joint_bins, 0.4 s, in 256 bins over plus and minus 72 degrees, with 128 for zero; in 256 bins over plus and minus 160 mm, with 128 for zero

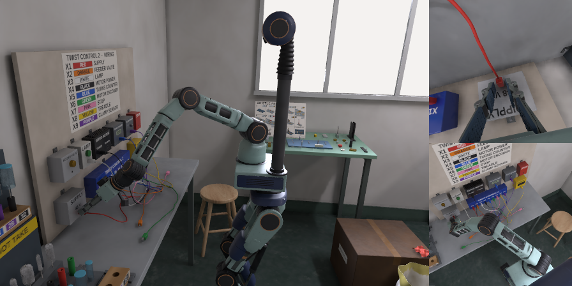R joints -28 58 16 84 77 -38 -58, 686 355 93, 76 -1 -65, 1 100 0, 27. Torso joints 382. Base. Camera 44 1430 744, 11 -95 -30, -99 -12 2

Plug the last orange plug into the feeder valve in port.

125 116 130 147 125 123 139 50 128 128 128 128
